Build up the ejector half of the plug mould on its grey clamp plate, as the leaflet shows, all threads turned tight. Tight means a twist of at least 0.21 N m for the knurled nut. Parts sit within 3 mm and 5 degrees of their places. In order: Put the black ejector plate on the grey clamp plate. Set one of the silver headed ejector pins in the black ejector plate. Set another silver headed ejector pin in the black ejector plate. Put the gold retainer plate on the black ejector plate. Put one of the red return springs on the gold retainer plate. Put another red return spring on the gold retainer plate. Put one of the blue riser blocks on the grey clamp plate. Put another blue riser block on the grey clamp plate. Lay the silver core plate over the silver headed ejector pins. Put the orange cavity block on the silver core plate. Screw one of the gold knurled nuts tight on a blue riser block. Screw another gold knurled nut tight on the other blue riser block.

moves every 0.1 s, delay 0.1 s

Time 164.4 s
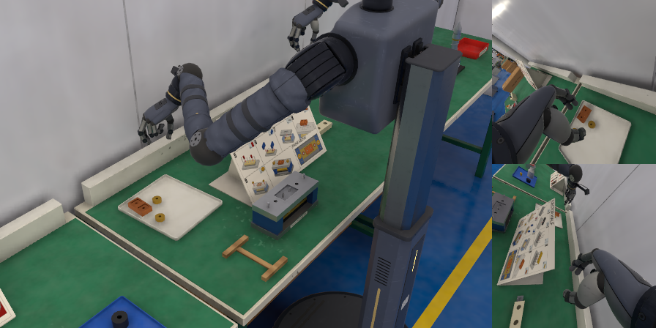C535 R553692710499600499407499463039t515520624i524574626m506574625r490540566l478539560e648646695 L434726611499600500593501537047t515484625i524423625m506423625r490460566l479461560e479690543

L473529467500482501500
L476537471500482500500
L483545479500483500500
L489549487499486501500
L494551493499490501500
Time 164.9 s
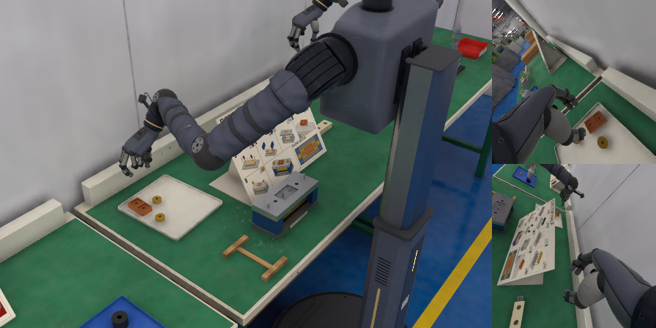C535 R552692710499600499407499463039t515520624i524574626m506574625r490540566l478539560e648646695 L420744594499600500575501566047t515484625i524423625m506423625r490460566l479461560e480692541

L498549498500494500500
L500538500
L501525501
L500512501
hold
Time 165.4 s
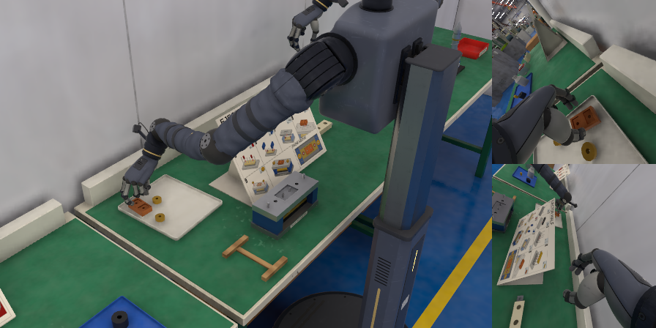C535 R552692710499600499407499463039t515520624i524574626m506574625r490540566l478539560e648646695 L419767592500600499567501574047t515484625i524423625m506423625r490460566l479461560e485694551

hold
hold
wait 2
L500508499
L500515498
L500515498
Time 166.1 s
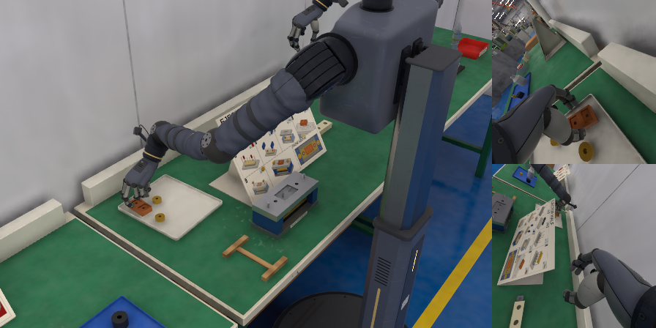C535 R553692710499600499407499463039t515520624i524574626m506574625r490540566l478539560e648646695 L419769592499600499568501574047t515484625i524423625m506423625r490460566l479461560e485694553

L500511500
L500506500
hold
Lm500499500
hold
Lt500495500i500504500m500504500
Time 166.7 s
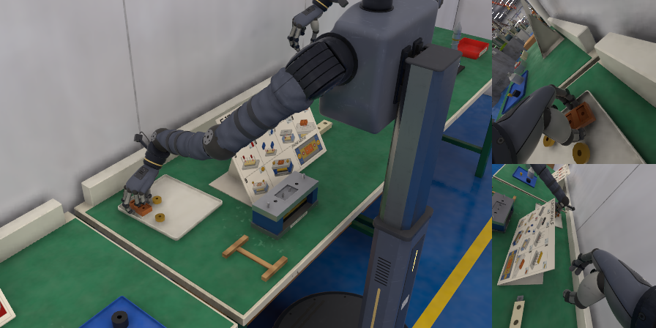C535 R553692710499600499407499463039t515520624i524574626m506574625r490540566l478539560e648646695 L419774592499600499568501574047t515484625i524423625m506423625r490460566l479461560e486694556

Lt500488500i500512500m500512500
Lt500488500i500512500m500512500
Lt500497499i500499500m500499499r500500499
Lt502483495i499503498m500504497r500500497l500500498
Lt503469490i498510497m499510495l500500497
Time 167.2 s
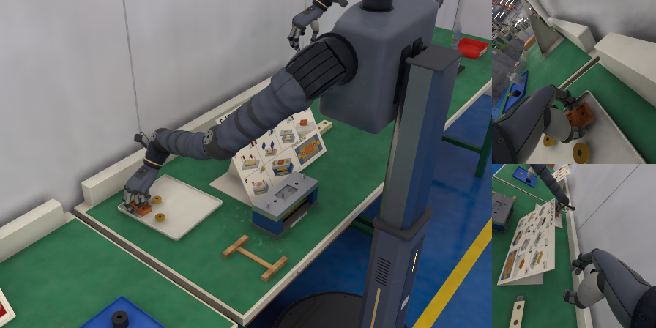C535 R553692710499600499407499463039t515520624i524574626m506574625r490540566l478539560e648646695 L419774592499600499568501574037t515480625i524428626m506428626r490460566l479461560e486694556

Lt503466488i498516496m499515494r500500497
Li498517496m499516494r500500497l501500497
Lt503466488i498520495m500519494r500500497
Lr500500497l500500498
Lr500500497l500500498
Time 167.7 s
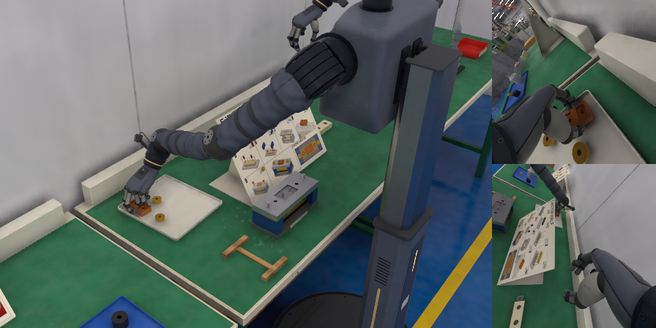C535 R552692710499600499407499463039t515520624i524574626m506574625r490540566l478539560e648646695 L419774592499600499568501574034t515477624i523428625m507428625r490460561l480461555e486694556

hold
Lt503465487i498518495r500499497l500499498
hold
L501499501
Lr499499499l500499499
hold
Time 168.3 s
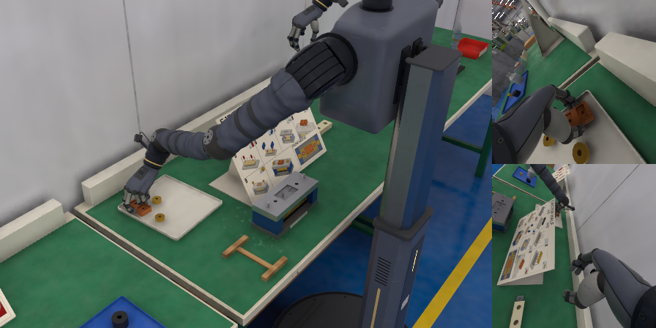C535 R552692710499600499407499463039t515520624i524574626m506574625r490540566l478539560e648646695 L419774592499600499568501574034t515477624i524429625m507429625r491459557l479460552e486694556

hold
L500492500r500498499l500499499
L500485500
L500477499501500500500
L500472499
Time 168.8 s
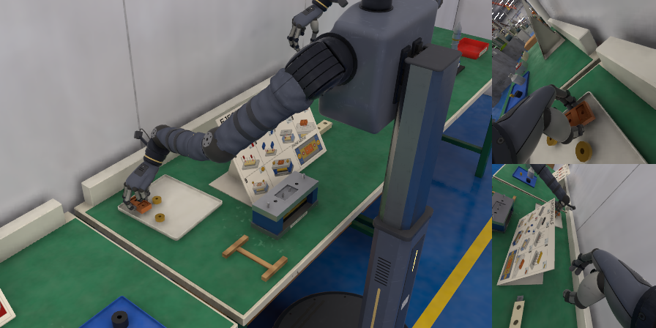C535 R552692710499600499407499463039t515520624i524574626m506574625r490540566l478539560e648646695 L419770592499600499568501574034t515477624i524429625m507429625r490457556l478458551e486695554

L500476499
L500484500500500499500
L500491500
hold
hold
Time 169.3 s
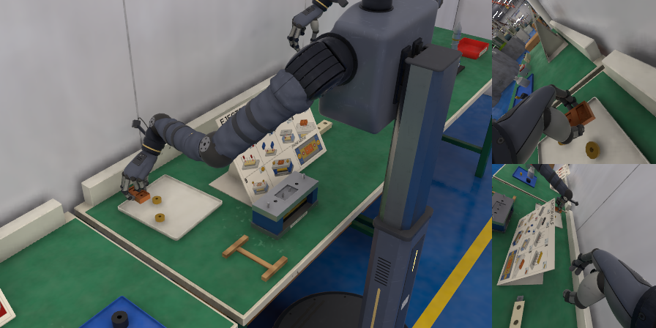C535 R552692710499600499407499463039t515520624i524574626m506574625r490540566l478539560e648646695 L419761592500600500568500574034t515477624i524429625m507429625r490457556l478458551e484695548

hold
B499500500
B490500499
B475500498
B461500497
L505494496501500501500 B454500497
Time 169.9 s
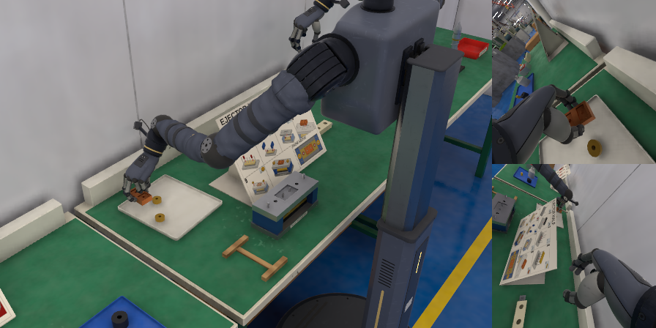C535 R555693709500600499407499463039t515520624i524574626m506574625r490540566l478539560e652646692 L422763590501600499568500573034t515477624i524429625m507429625r490457556l478458551e488695545

L506494495 B454500497
B461500497
B476500497
hold
hold
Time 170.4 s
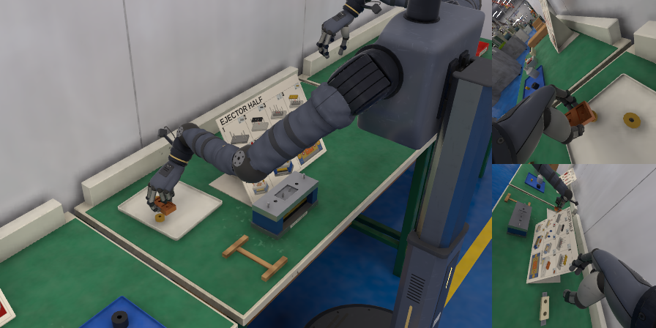C535 R576691693498600500407498464039t515520624i524574626m506574625r490540566l478539560e670646678 L441760577499600501569500573034t515477624i524429625m507429625r490457556l478458551e504695533

hold
hold
hold
hold
hold
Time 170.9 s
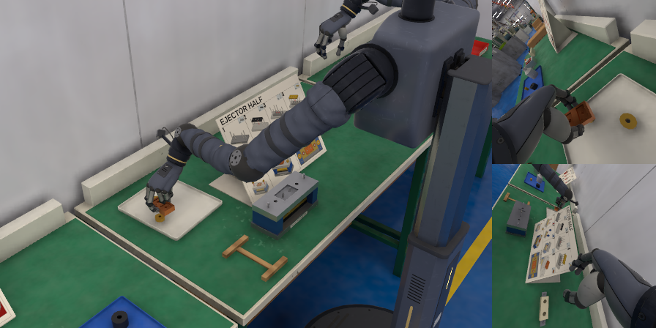C535 R575692694499600499407499464039t515520624i524574626m506574625r490540566l478539560e670646678 L439761578500600500569500573034t515477624i524429625m507429625r490457556l478458551e504695533

hold
hold
hold
L513495499500503500500
L525493499500507500500
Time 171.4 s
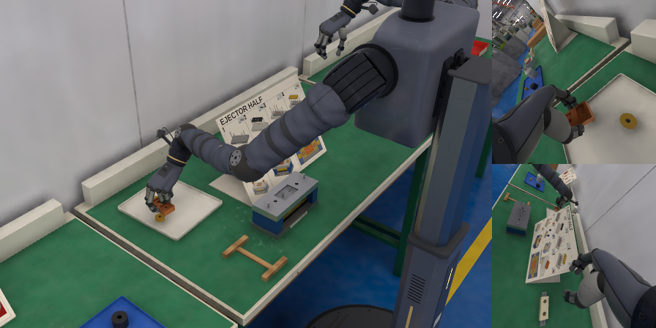C535 R574693695499600499407499464039t515520624i524574626m506574625r490540566l478539560e670646678 L439762578500600500569500573034t515477624i524429625m507429625r490457556l478458551e504695533

L537492499500512500500
L544490499500516500500
L547490500500518500500
L545490500500519500500
L542491500500519500500e505501471
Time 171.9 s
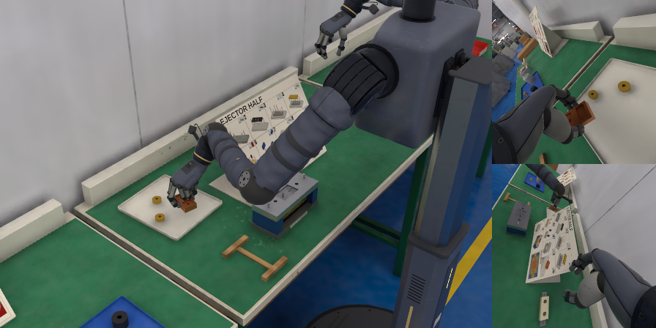C535 R574692694499600499407499464039t515520624i524574626m506574625r490540566l478539560e670646678 L459757578499600500584500554034t515477624i524429625m507429625r490457556l478458551e510701517

L539492500500519500500
L538492500500519500500
L537491501500519500500
L537491501500519499500
L536491501500519499500
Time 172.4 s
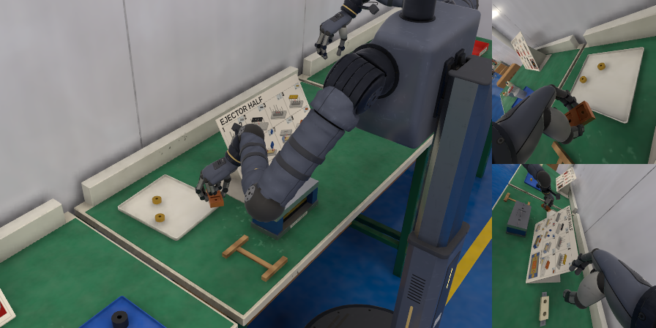C535 R574692694499600499407499464039t515520624i524574626m506574625r490540566l478539560e670646678 L481753578499600500598501521034t515477624i524429625m507429625r490457556l478458551e513701502

L536490502500519500500e499495486
L536490502500518500500e499495488
L536490502500518500500e500496490
L536489503500519500500e500497492
L538488505500519500500e500498495
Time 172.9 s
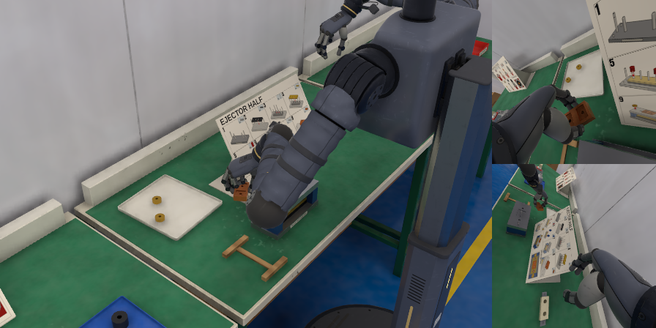C535 R574692694499600499407499464039t515520624i524574626m506574625r490540566l478539560e670646678 L501748579499600500599501485034t515477624i524429625m507429625r490457556l478458551e514699495

L538486506500519500500
L540484509500519500500
L541485511500518500500
L540495511500517500500
L536507510500516500500
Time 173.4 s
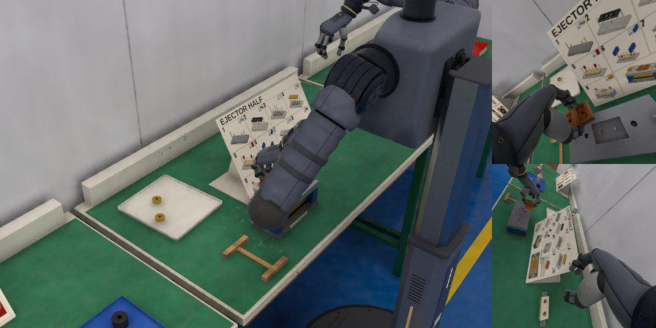C535 R575692694499600499407499464039t515520624i524574626m506574625r490540566l478539560e670646678 L522741583498600501587502451034t515477624i524429625m507429625r490457556l478458551e515700495

L522516506500511499500e503503503
L508518502500505499500e499500499
L500511500
Li499518495m498518492
hold
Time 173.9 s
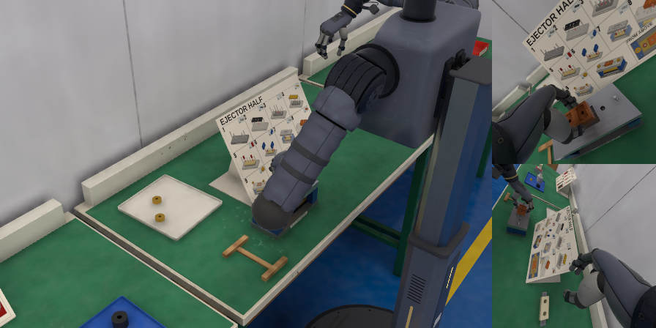C535 R575692694499600499407499464039t515520624i524574626m506574625r490540566l478539560e670646678 L532748586499600501578501437034t515477624i524429625m507429625r490457556l478458551e517702497

hold
hold
L500499499
L500501499
L501503500
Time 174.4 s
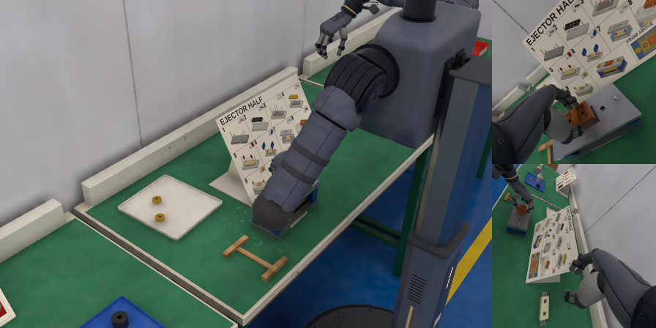C535 R575692694499600499407499464039t515520624i524574626m506574625r490540566l478539560e670646678 L532748586499600501578501438034t515478624i525429625m506429625r490457556l478458551e517702497

L501504501500501499500
L501504501
L500504500
L500504500
L500504500
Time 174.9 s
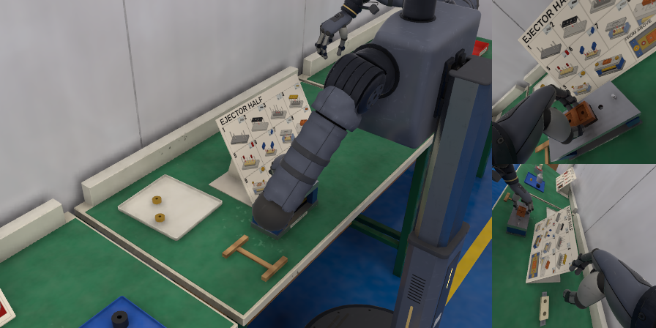C535 R575692694499600499407499464039t515520624i524574626m506574625r490540566l478539560e670646678 L532751586500600501578501437034t515478624i525429625m506429625r490457556l478458551e517702496

L501504500
L501504499
L500505499
L500505500
L500504500
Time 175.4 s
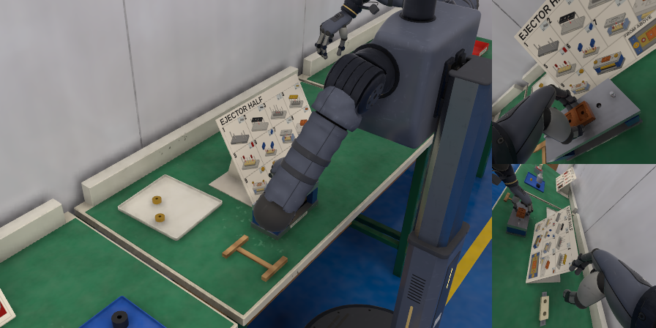C535 R575692694499600499407499464039t515520624i524574626m506574625r490540566l478539560e670646678 L532754586500600501578501437034t515478624i525429625m506429625r490457556l478458551e518702496

hold
hold
hold
hold
L501500499
L501499499
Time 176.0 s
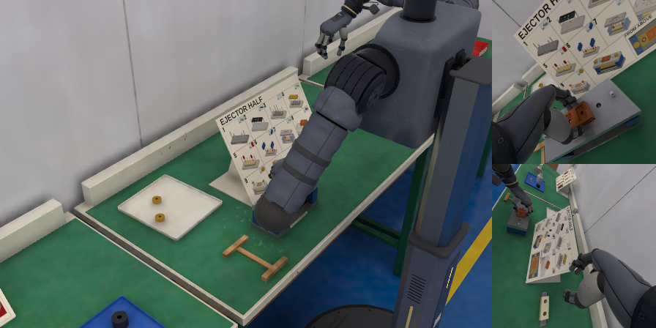C535 R575692694499600499407499464039t515520624i524574626m506574625r490540566l478539560e670646678 L532754587500600501578501437034t515478624i525429625m506429625r490457556l478458551e518702496

L500497500500500500500
L500495500
L501495499
L500496499
L498499499
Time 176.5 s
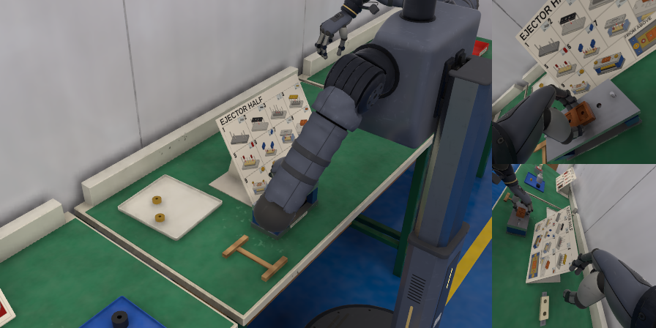C535 R575692694499600499407499464039t515520624i524574626m506574625r490540566l478539560e670646678 L533753586500600501578501437034t515478624i525429625m506429625r490457556l478458551e518702496

L499501500
L502500501
L504499500
L502499498i497518495m500517494
L499500498
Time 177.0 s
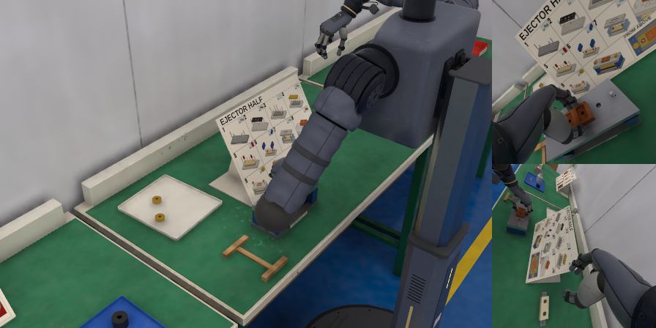C535 R574692694499600499407499464039t515520624i524574626m506574625r490540566l478539560e670646678 L533753586500600501578501437034t515478624i525429625m506429625r490457556l478458551e518703496

L499500501
L499500503
L500500501
L500500498
hold
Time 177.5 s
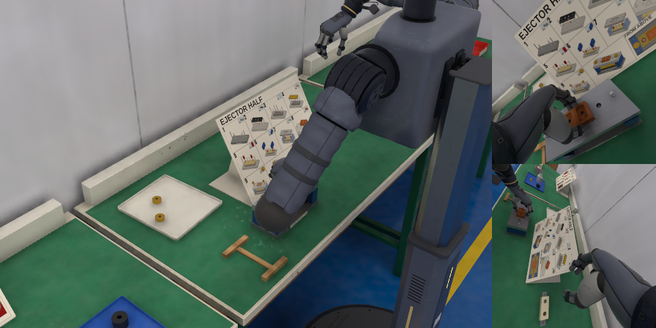C535 R574692694499600499407499464039t515520624i524574626m506574625r490540566l478539560e670646678 L533754586500600501578501437034t515478624i524429625m506429625r490457556l478458551e518703496

L500499500
L501500500e497499502
L501501500
L500502500
L500503500
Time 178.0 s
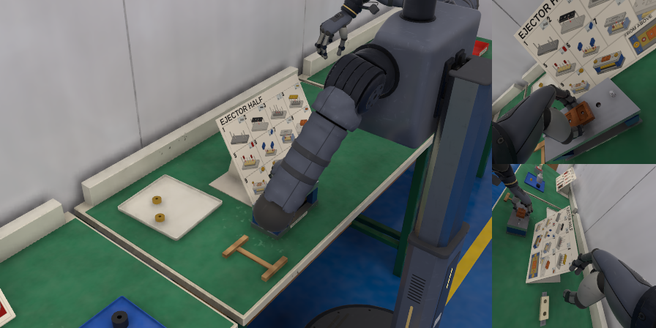C535 R575692694499600499407499464039t515520624i524574626m506574625r490540566l478539560e670646678 L533754586500600501578501437034t515478624i524429625m506429625r490457556l478458551e518702496

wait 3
Lt503474493i499513497m499513496
Lt501492499i500504499m500504499
L500501499t500501500i500499500m500499500
Lt500502500i500498500m500498500
L501501499t500503500i500497500m500497500
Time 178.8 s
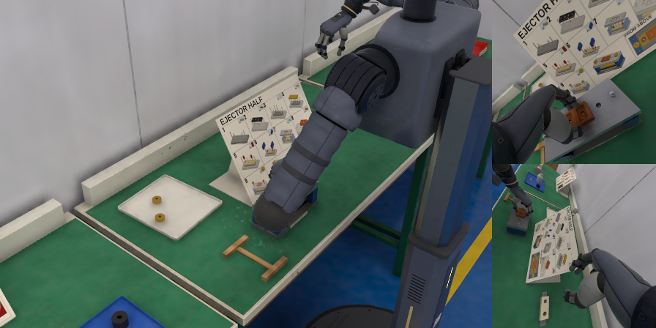C535 R575692694499600499407499464039t515520624i524574626m506574625r490540566l478539560e670646678 L532754586500600501578501437036t515479624i524428625m506428625r490457556l478458551e518702496

Lt500505500i500496500m500496500
Lt500511500i500491500m500490500r500501502l500501501
Lt500511500i500494500r500502506l501502505
Lt501509500m500493500r500502504l500502504
L500500500t501499500i500504500m500503500r500502508l501502507
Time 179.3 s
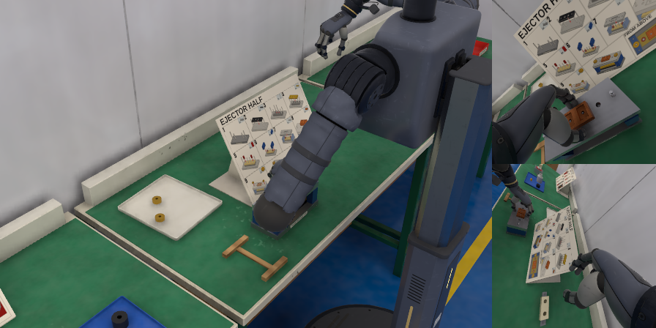C535 R575692694499600499407499464039t515520624i524574626m506574625r490540566l478539560e670646678 L533754586500600501578501437054t515488624i524419625m506418625r490458558l478459552e518702496

L500493500t501487499m500505499r500501505
L498485500t501473496i499511499m500512498r500500501l501500501
L490481499t503463490i498516497m500516496r500500497l501500497
L480481498500501500500t499507501i500498500m500499501r500500501l500500501
L481488499r500500502l500500502
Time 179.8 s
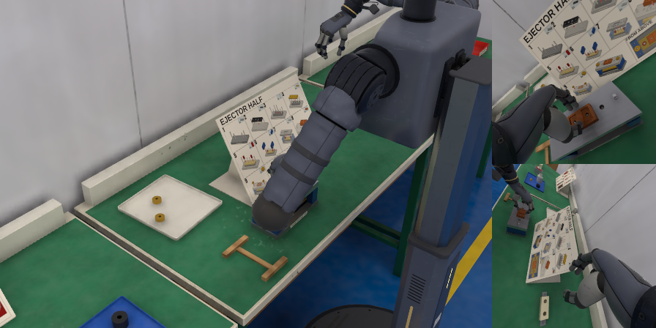C535 R575692694499600499407499464039t515520624i524574626m506574625r490540566l478539560e670646678 L531749586500600501578501437020t516465621i523431624m506429623r490460563l479461557e516701496

Lt498522505r500500502
Lr500500501
Ll500500501
L494500498
L483501495500501500500
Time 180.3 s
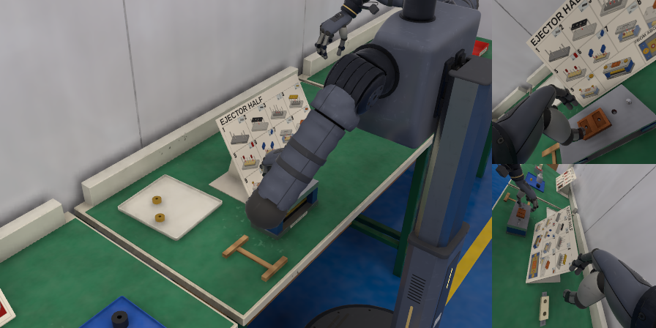C535 R575692694499600499407499464039t515520624i524574626m506574625r490540566l478539560e670646678 L526746586500600501577501436046t515483625i524423625m506423625r490460565l479461559e513699494

L469503493500502500500
L457504490500502500500
L451504489500503500500
L448503491500504500500
L447502492500504500500e481471488
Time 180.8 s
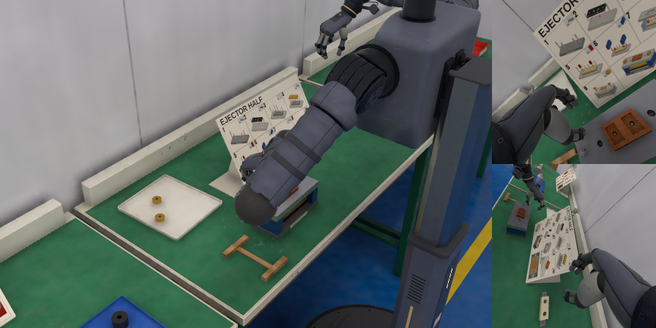C535 R574692694499600499407499464039t515520624i524574626m506574625r490540566l478539560e670646678 L508748582500600501575501433046t515484625i524423625m506423625r490460566l479461560e506689487

L447502494500504500500
L447503495500504500500
L447503496500505500500
L446502498500505500500
L446501499500504500500
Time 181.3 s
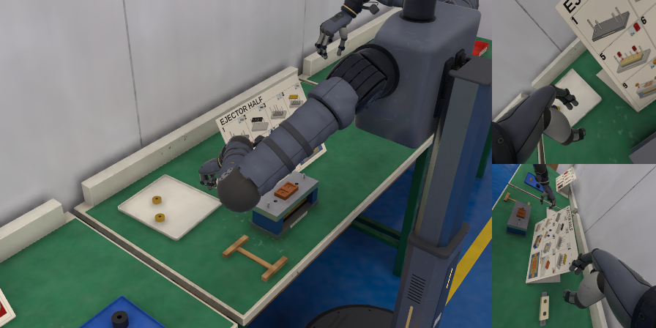C535 R575692694499600499407499464039t515520624i524574626m506574625r490540566l478539560e670646678 L479749578500600500569500427046t515484625i524423625m506423625r490460566l479461560e498676483

L447501500500504500500
L447502500500505500500
L448506500500504500500
L450512500500504501500
L459523500500503501500e492503527
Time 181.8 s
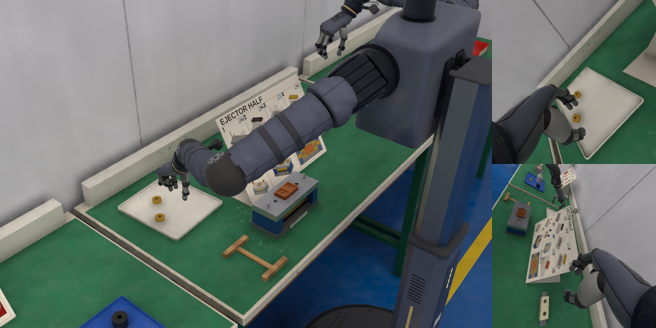C535 R575692694499600499407499464039t515520624i524574626m506574625r490540566l478539560e670646678 L450751578501600500562499422046t515484625i524423625m506423625r490460566l479461560e491672490

L472535500500503501500
L485537500
L496530500
L501518499
hold
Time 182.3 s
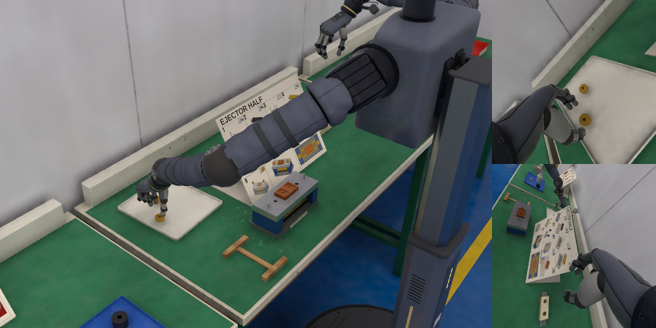C535 R574692694499600499407499464039t515520624i524574626m506574625r490540566l478539560e670646678 L436767579500600500559500419046t515484625i524423625m506423625r490460566l479461560e490677504

L500501499
hold
hold
L500505501
L500512500
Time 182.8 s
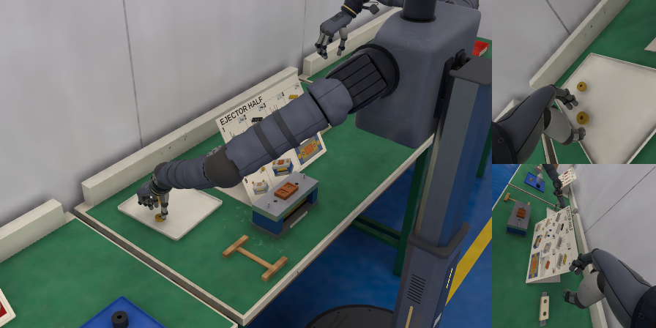C535 R575692694499600499407499464039t515520624i524574626m506574625r490540566l478539560e670646678 L436768578500600500559500419046t515484625i524423625m506423625r490460566l479461560e490678505

L500515499
L500514499
L500509500
hold
L500500500
